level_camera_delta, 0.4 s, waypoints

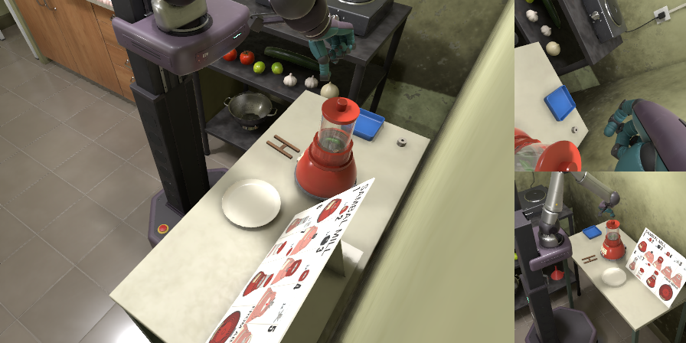R 167 453 664, 37 91 -17, 39 2 92, 29, tips 16 17 107, 16 78 108, 6 43 74, -10 40 66, -22 39 60. Base. Camera 803, 0 77 64, 100 0 0

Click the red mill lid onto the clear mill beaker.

R495495503500500500499t500500500i500500500m500500499r500500500l500500500 B500500500
